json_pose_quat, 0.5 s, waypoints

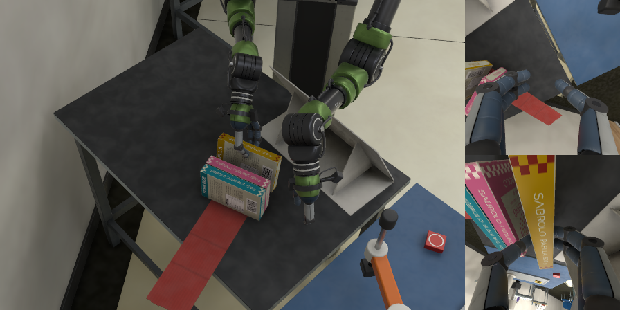R 423 -158 140, 26 22 -94, -92 35 -18, 26, tips 0 -21 144, 12 22 146, -12 21 146. L 671 3 231, -2 5 -100, 97 24 -1, 39, tips 0 29 146, 12 -28 147, -12 -28 146. Base. Camera 1475 -70 1439, -62 -8 -78, -13 99 0
{"right": {"position": [0.423, -0.158, 0.140], "rotation": [0.174, -0.571, 0.802, 0.014], "gripper": 0.026, "thumb": [0.000, -0.021, 0.144], "index": [0.012, 0.022, 0.146], "middle": [-0.012, 0.021, 0.146]}, "left": {"position": [0.671, 0.003, 0.231], "rotation": [0.022, -0.615, -0.788, -0.012], "gripper": 0.039, "thumb": [0.000, 0.029, 0.146], "index": [0.012, -0.028, 0.147], "middle": [-0.012, -0.028, 0.146]}, "base": [0.000, 0.000, 0.000]}

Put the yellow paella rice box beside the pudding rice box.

{"right": {"position": [0.445, -0.165, 0.120], "rotation": [0.183, -0.570, 0.801, 0.014], "gripper": 0.011, "thumb": [0.000, -0.003, 0.137], "index": [0.012, 0.004, 0.140], "middle": [-0.012, 0.005, 0.140]}, "left": {"position": [0.670, 0.003, 0.231], "rotation": [0.023, -0.616, -0.787, -0.012], "index": [0.012, -0.027, 0.146]}}
